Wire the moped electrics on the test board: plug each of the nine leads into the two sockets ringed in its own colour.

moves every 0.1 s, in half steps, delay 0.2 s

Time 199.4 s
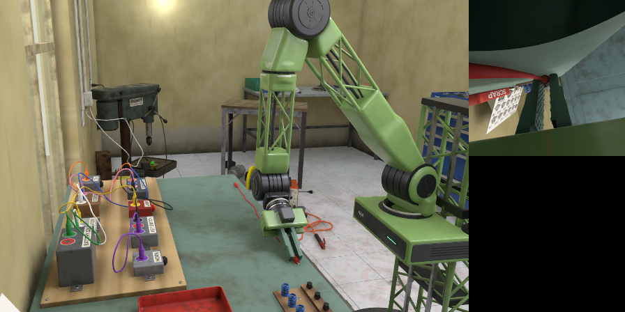C515 R540628483522550416597500526010e540481542

R490454502508490512500
R478444508513486519500
R463442510518482523500
R447446513518480525500
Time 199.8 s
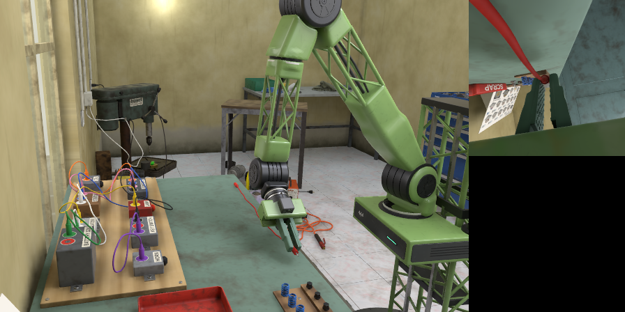C515 R539620483523555420595505531010e547475544

R437454515519480527500
R432460516519480527500
R431464517518480528500
R425470518518480528500
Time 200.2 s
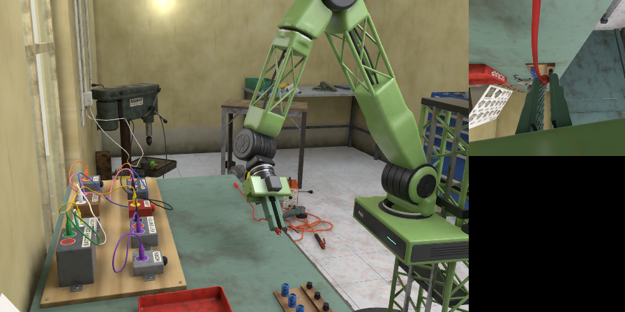C515 R527609486523570432587517546010e561464551

R426472519519480527500
R425476518519480527500
R422478518519480527500
R422480518519478527500
